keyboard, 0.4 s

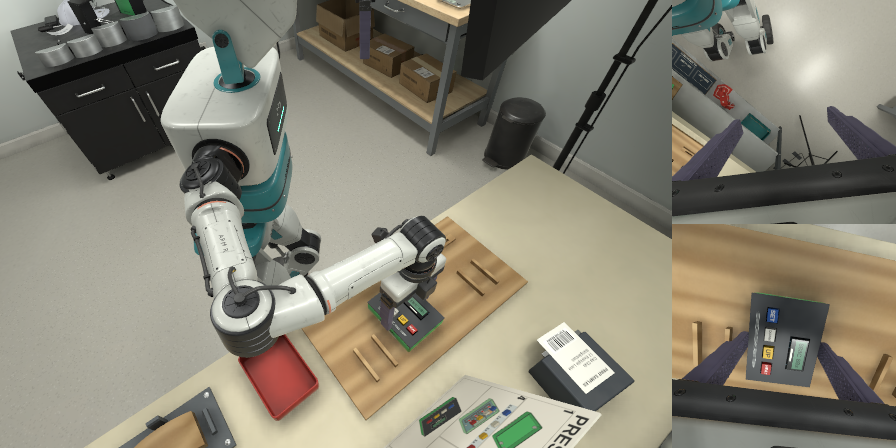R 117 753 352, 0 100 0, 79 0 61, 105. L 55 467 992, 0 100 0, 5 0 100, 128. Base. Camera 1662, -4 78 62, 100 5 0

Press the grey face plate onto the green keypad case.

R> f7 x10
